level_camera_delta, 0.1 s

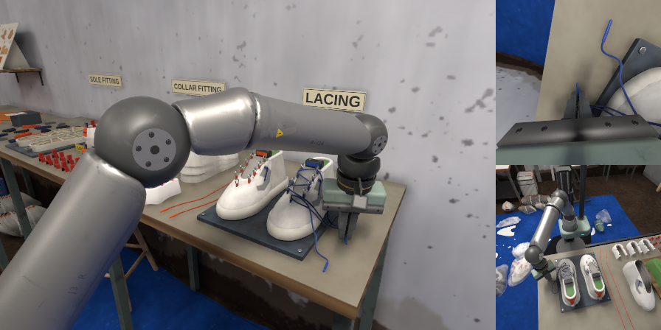R 204 359 533, 3 98 17, -99 0 16, 3. Base. Camera 374, 0 36 93, 100 0 0

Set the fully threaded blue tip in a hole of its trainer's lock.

R500463502504506498497 B500500500
